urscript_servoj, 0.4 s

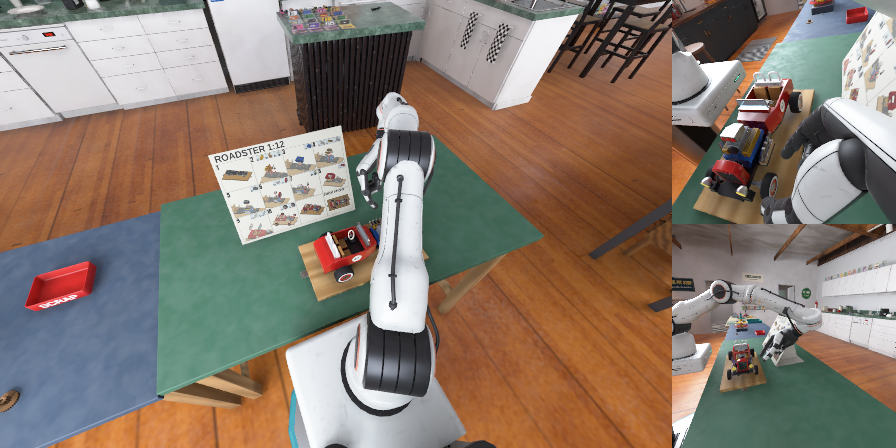R joints 30 58 53 -59 159 -169, 486 -256 114, -71 -11 -70, 1 99 -17, 39, tips 21 25 177, 22 108 178, 9 62 105, -14 57 94, -30 56 85. Torso joints 524. Base. Camera 11 125 733, 56 -24 -79, -39 -92 0
servoj([0.5276, 1.0143, 0.9268, -1.0350, 2.7686, -2.9524])
rq_move(183)
set_thumb([0.021, 0.025, 0.177])
set_index([0.022, 0.108, 0.178])
set_middle([0.009, 0.062, 0.105])
set_ring([-0.014, 0.057, 0.094])
set_little([-0.030, 0.056, 0.085])
set_torso([0.524])
set_base([0.000, 0.000, 0.0000])

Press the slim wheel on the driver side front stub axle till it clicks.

servoj([0.5316, 0.9820, 0.9572, -1.0729, 2.8061, -2.9846])
set_middle([0.009, 0.062, 0.106])
